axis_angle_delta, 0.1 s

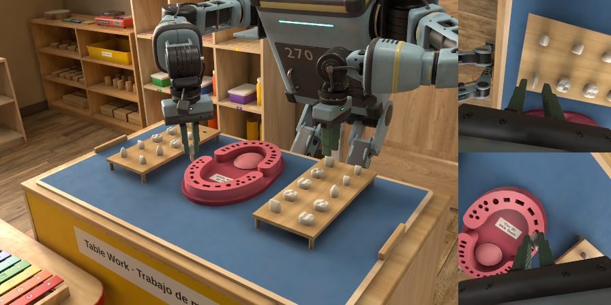R 624 -45 125, -1 0 -100, 79 -61 0, 13. L 393 203 95, 0 0 -100, 100 0 0, 28. Base. Camera 1343 658 586, -70 -57 -43, -62 79 -5

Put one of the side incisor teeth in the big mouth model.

right position: 0.7 0.3 -0.3; rotation: -0.02 -0.45 -0.89 1.0; gripper: 0.7
left position: 0.0 0.0 0.0
base: 0.0 0.0 0.0
